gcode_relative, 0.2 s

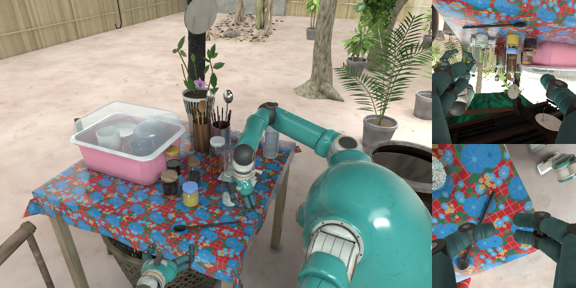R 390 -17 98, 2 0 -100, -88 47 -1, 20, tips 0 -19 130, 12 18 130, -12 18 130. L 485 295 162, 25 -91 -34, 97 26 0, 95, tips 0 57 146, 12 -55 147, -12 -55 147. Camera 94 817 886, 37 -78 -50, -91 -42 -1

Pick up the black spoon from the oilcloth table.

T1 G91 G1 X8.3 Y-4.0 Z-13.0 A-0.4 B-0.7 C-7.5 S20.1
T2 G91 G1 X0.0 Y0.0 Z0.0 A0.0 B0.0 C0.0 S95.5
